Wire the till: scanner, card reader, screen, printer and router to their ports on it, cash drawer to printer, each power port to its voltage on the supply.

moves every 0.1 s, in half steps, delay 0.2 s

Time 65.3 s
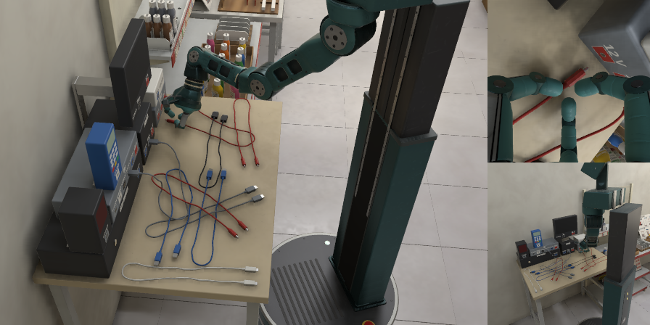C543 R447801621458589515487478597017t500483636i514508636m486508637e521736587

R500516500
R502514499i500500501
Rt500504500i497498501m504498500
Rt500504501
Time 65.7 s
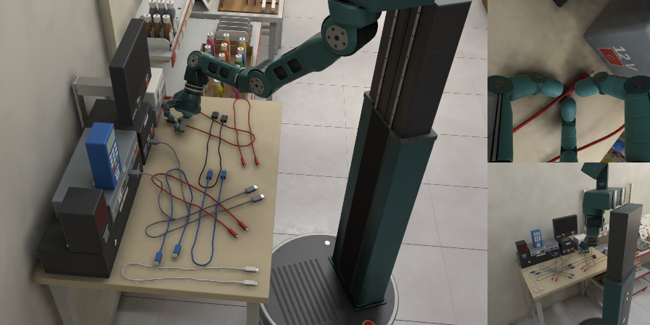C543 R447803620457589516488477596016t500483636i514508635m486508636e520735588

R502514499t500504501
Rt500504500i497498501m504498500
Rt500504500m504498501
Rt500505500
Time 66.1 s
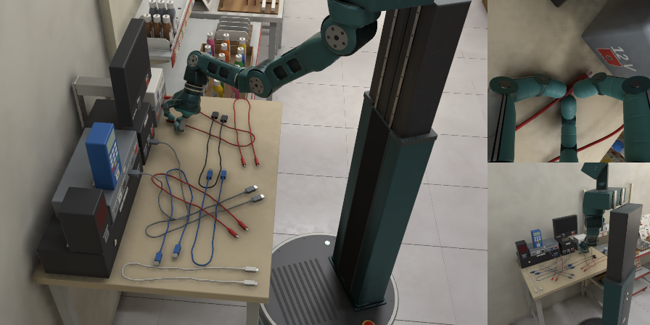C543 R447804621456589516488477596009t500488637i513507635m490506636e520735588

Rt500499500m499500500
hold
Ri497498501
Rt500504498i497498499m505497497
hold
R505512496t500504498
R505508496t500504497i497498499m506497496
